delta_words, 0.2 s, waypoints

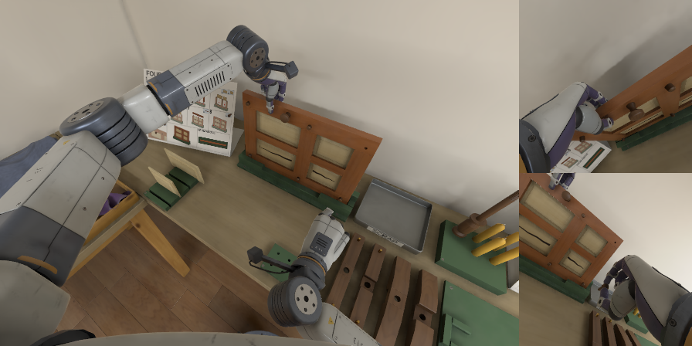R 159 507 252, 36 76 54, 42 -64 64, 2, tips 18 34 107, 19 57 109, 6 45 63, -10 42 56, -22 42 51. L 44 388 586, 0 100 0, -56 0 -83, 18, tips 13 -34 125, 22 -67 128, 2 -67 129, -10 -40 66, -22 -39 59. Base. Head 4 50. Camera 697, 0 77 64, 100 0 0

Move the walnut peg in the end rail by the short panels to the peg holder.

R left 12 down 31 near 16 tipnear 9 tipleft 6 close 2t502519488i504483487m500500500r500500500l501499501 L down 1 tipaway 0 close 14t501472489i499511497m501513496r500500499l500500500 B500500500
